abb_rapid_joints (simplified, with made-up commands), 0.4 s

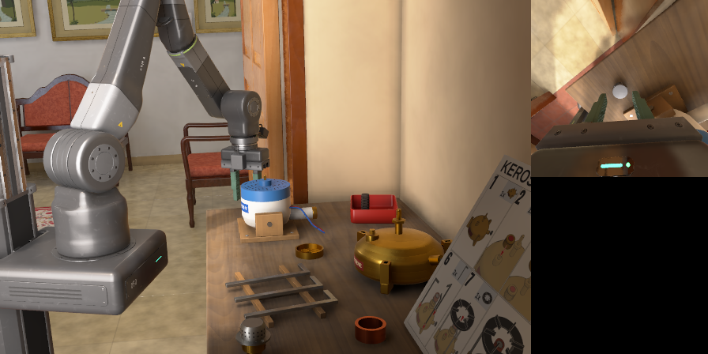R joints -65 39 102 0 39 -11, 296 354 900, 0 0 -100, 97 -24 0, 46. Torso joints 489. Base. Camera 665 -1117 1325, -21 95 -24, 98 20 -4
MoveAbsJ [-65.0,39.0,102.1,0.0,38.8,-11.3], v10, fine, tool0;
g_MoveTo 46.0;
Set_torso [489.4];
Set_base [0.0,0.0,0.0];

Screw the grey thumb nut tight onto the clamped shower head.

MoveAbsJ [-64.9,43.2,102.6,0.0,34.2,-11.3], v100, fine, tool0;
Set_base [0.0,-0.1,0.0];
